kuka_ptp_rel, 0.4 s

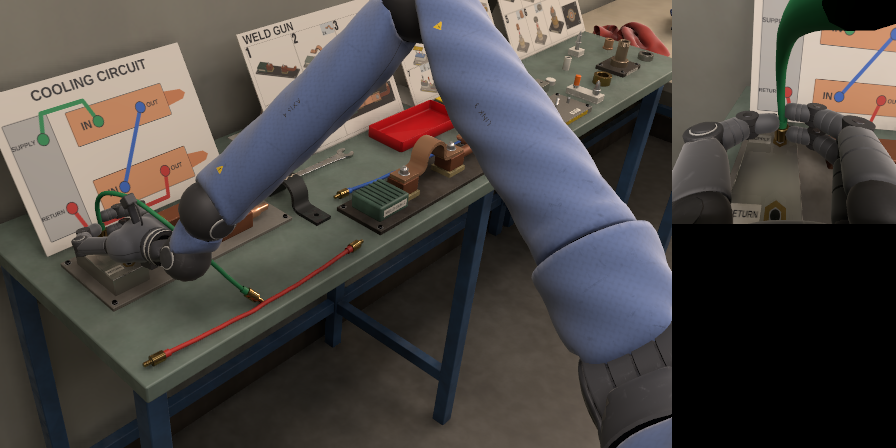R joints -42 130 4 108 -19 -58 -112, 865 -726 80, 77 -58 -27, -60 -80 3, 5, tips 0 -17 158, 15 8 160, -15 13 160. Torso joints 582. Base. Camera 362 337 856, 7 -83 -56, -99 -11 5

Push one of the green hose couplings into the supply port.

PTP_REL {A1 -0.39, A2 0.07, A3 0.07, A4 -0.17, A5 0.20, A6 -0.06, A7 0.03}
GRIP(0.0)
